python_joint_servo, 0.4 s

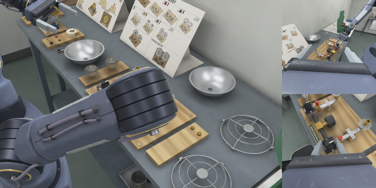R joints 35 41 36 123 -16 8 118, 434 -91 72, 29 60 -75, 91 -42 1, 45. L joints 33 0 -9 123 59 78 42, 367 237 296, 48 -84 -26, -87 -48 -7, 110. Torso joints 568. Base. Camera 39 -691 765, 44 62 -65, 81 -58 -1
right.servo_j([0.616, 0.707, 0.635, 2.148, -0.275, 0.140, 2.062])
right.gripper.move(0.045)
left.servo_j([0.574, 0.009, -0.152, 2.142, 1.038, 1.365, 0.740])
left.gripper.move(0.110)
torso.move(0.568)
base.move(0.000, 0.000, 0.000)

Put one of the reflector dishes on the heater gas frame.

right.servo_j([0.750, 0.635, 0.809, 2.142, -0.267, 0.245, 2.121])
left.servo_j([0.575, 0.011, -0.152, 2.144, 1.038, 1.364, 0.736])
torso.move(0.569)
